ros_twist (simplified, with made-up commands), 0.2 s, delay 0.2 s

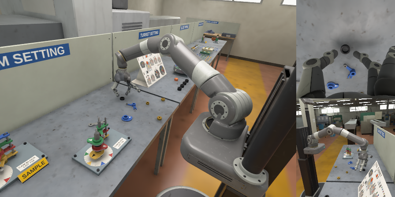R 766 -173 902, 0 0 -100, -42 -91 0, 47, tips 0 -36 176, 30 124 157, 0 34 178, -30 124 157. Base. Camera 37 608 1482, 47 -73 -50, -81 -58 9

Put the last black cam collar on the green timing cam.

twist: {linear: {x: -0.001, y: -0.002, z: -0.046}, angular: {x: 0.00, y: 0.00, z: 0.00}}
gripper: {position: 0.023}
thumb: {thumb_x: 0.000, thumb_y: 0.035, thumb_z: 0.000}
index: {index_x: 0.000, index_y: 0.000, index_z: 0.000}
middle: {middle_x: 0.000, middle_y: -0.040, middle_z: 0.000}
ring: {ring_x: 0.000, ring_y: 0.000, ring_z: 0.000}
cmd_vel: {linear: {x: 0.000, y: 0.000}, angular: {z: 0.00}}
